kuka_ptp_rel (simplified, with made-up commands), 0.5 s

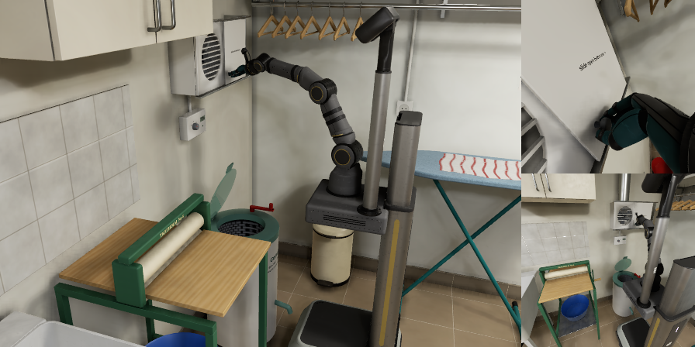R joints 12 20 -9 61 -22 35 109, 645 -220 1328, 92 9 -39, 4 -99 -12, 9, tips 13 29 103, 19 52 106, 3 50 105. Torso joints 565. Camera -196 1738 1683, 31 -88 -37, -94 -34 1

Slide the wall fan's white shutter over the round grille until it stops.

PTP_REL {A1 -17.03, A2 -3.60, A3 -2.61, A4 4.96, A5 -16.72, A6 7.80, A7 18.99}
GRIP(0.0)
SET_thumb({thumb_x 1.0, thumb_y 5.8, thumb_z -2.3})
SET_index({index_x -0.1, index_y -4.3, index_z -1.8})
SET_middle({middle_x 0.7, middle_y -2.2, middle_z -0.9})
